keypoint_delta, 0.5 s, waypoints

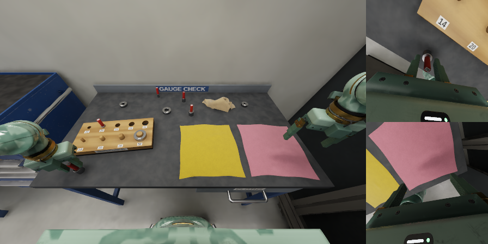R 432 367 228, 1 100 -1, 97 -1 -25, 110. L -429 476 174, 0 100 0, 91 0 42, 34. Base. Head 0 50. Camera 1347, 0 77 64, 100 0 0

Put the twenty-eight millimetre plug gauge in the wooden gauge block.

R500500500 L501503500468499486530499515 B500500500 E500500
